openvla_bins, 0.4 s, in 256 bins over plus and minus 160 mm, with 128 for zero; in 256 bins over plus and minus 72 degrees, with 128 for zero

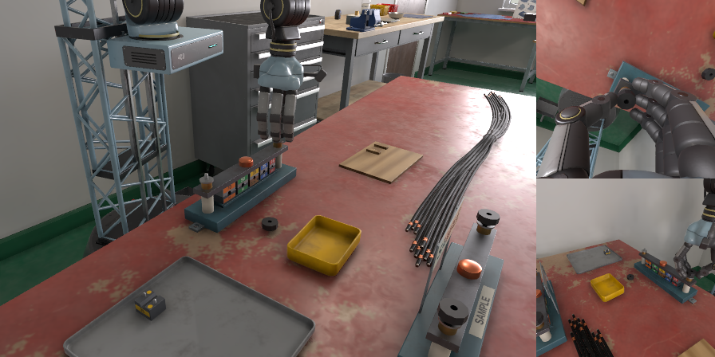R 25 -119 984, -4 91 42, -18 41 -89, 27, tips 0 -25 175, 30 19 177, 0 25 178, -30 19 177. Camera 477, 3 -88 -47

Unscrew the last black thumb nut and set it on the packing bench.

128 128 128 130 58 92 20 128 126 129 128 129 128 128 128 128 128 129 128
